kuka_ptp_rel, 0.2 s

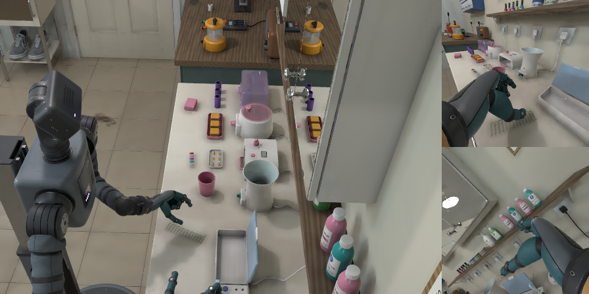R joints 1 43 37 102 113 -52 27, 452 -336 397, 42 91 2, 88 -42 23, 96, tips 15 -12 123, 21 106 124, 4 106 125, -13 107 122, -28 104 102. L joints -10 12 -46 125 -62 -86 115, 382 108 113, 71 -12 -70, -38 -89 -24, 37, tips 15 -11 124, 15 -82 125, 6 -43 74, -10 -41 66, -22 -39 59. Torso joints 735. Camera 508 -946 1396, 0 74 -68, 100 2 2

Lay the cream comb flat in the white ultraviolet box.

L: PTP_REL {A1 -0.39, A2 0.06, A3 0.98, A4 -0.18, A5 1.99, A6 0.45, A7 0.18}
L: GRIP(37.0)
